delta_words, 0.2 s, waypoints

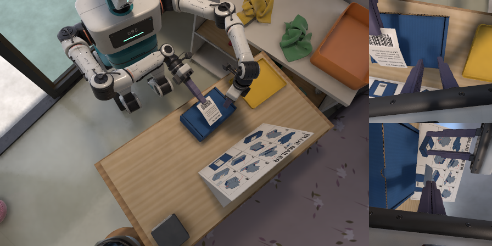R 124 930 400, 64 31 -71, 20 -95 -23, 0. L 248 966 411, -5 100 -5, 59 7 81, 35. Base. Camera 1113, 4 95 30, 100 -5 0

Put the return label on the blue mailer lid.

R left 1 down 2 tipaway 0 open 1 L right 0 B501500500
